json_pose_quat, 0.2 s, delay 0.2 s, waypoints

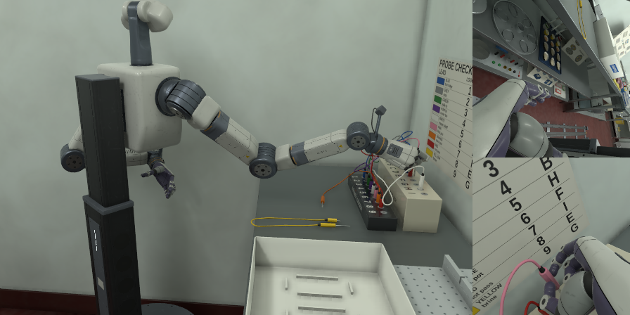R 615 -721 181, 88 -11 -47, -14 -99 -3, 2, tips 18 34 106, 20 57 108, 7 45 62, -11 44 55, -23 42 51. L 98 27 14, -83 -56 -3, -51 73 46, 96, tips 15 12 123, 21 -106 124, 4 -106 125, -13 -107 122, -28 -104 102. Base. Camera -656 -1246 591, 64 70 -31, 74 -67 1
{"right": {"position": [0.615, -0.721, 0.181], "rotation": [0.024, 0.854, -0.068, 0.514], "gripper": 0.002, "thumb": [0.018, 0.034, 0.106], "index": [0.020, 0.057, 0.108], "middle": [0.007, 0.045, 0.062], "ring": [-0.011, 0.044, 0.055], "little": [-0.023, 0.042, 0.051]}, "left": {"position": [0.098, 0.027, 0.014], "rotation": [0.693, 0.365, -0.620, 0.040], "gripper": 0.096, "thumb": [0.015, 0.012, 0.123], "index": [0.021, -0.106, 0.124], "middle": [0.004, -0.106, 0.125], "ring": [-0.013, -0.107, 0.122], "little": [-0.028, -0.104, 0.102]}, "base": [0.000, 0.000, 0.000]}

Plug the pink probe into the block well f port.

{"right": {"position": [0.615, -0.721, 0.177], "gripper": 0.000, "thumb": [0.019, 0.045, 0.101], "index": [0.021, 0.047, 0.102], "ring": [-0.010, 0.043, 0.056], "little": [-0.022, 0.042, 0.051]}, "left": {"rotation": [0.692, 0.367, -0.621, 0.039]}}
